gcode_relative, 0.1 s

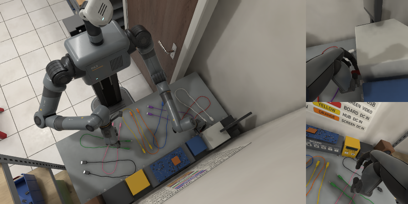R 434 -139 201, 2 21 -98, 91 -41 -7, 13, tips 17 26 108, 26 66 109, 6 44 75, -13 40 67. L 642 359 43, 39 1 -92, 24 -97 9, 0, tips 12 -35 107, 25 -56 110, 6 -45 64, -14 -43 56. Base. Camera 674 -150 1342, -26 25 -93, 53 84 7

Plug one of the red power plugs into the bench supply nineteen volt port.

T2 M100 (index) 0.0 1.2 -1.1
